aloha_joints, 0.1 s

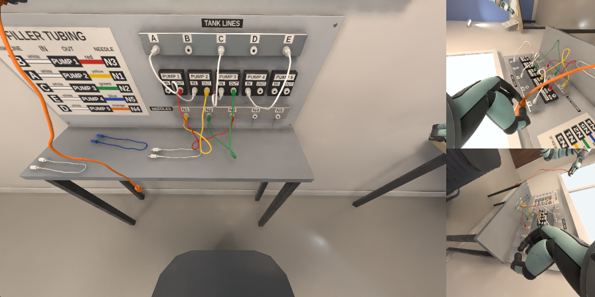R joints -3 76 54 113 150 -114 -23, 345 -433 1152, 45 -13 -88, 26 97 -1, 0, tips 15 31 91, 16 48 92, 6 37 63. L joints 77 72 6 108 140 -130 9, 426 304 1341, 69 18 -70, -25 97 -1, 4, tips 12 -27 90, 15 -48 93, 6 -38 52. Torso joints 247. Base. Head 0 43. Camera 137 7 1369, 64 0 -77, 0 -100 1
[1.337, 1.253, 0.110, 1.879, 2.444, -2.269, 0.161, 0.04, 0.012, -0.027, 0.090, 0.015, -0.048, 0.093, 0.006, -0.038, 0.052, -0.054, 1.318, 0.938, 1.970, 2.624, -1.998, -0.405, 0.00, 0.015, 0.031, 0.091, 0.016, 0.048, 0.092, 0.006, 0.037, 0.063, 0.247, 0.000, 0.000, 0.000, 0.001, 0.749]

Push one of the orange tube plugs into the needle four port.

[1.346, 1.255, 0.100, 1.882, 2.446, -2.269, 0.166, 0.00, 0.013, -0.033, 0.087, 0.016, -0.041, 0.089, 0.006, -0.038, 0.053, -0.055, 1.315, 0.939, 1.965, 2.625, -2.001, -0.409, 0.00, 0.015, 0.031, 0.091, 0.016, 0.048, 0.092, 0.005, 0.037, 0.062, 0.247, 0.000, -0.029, 0.000, 0.000, 0.749]
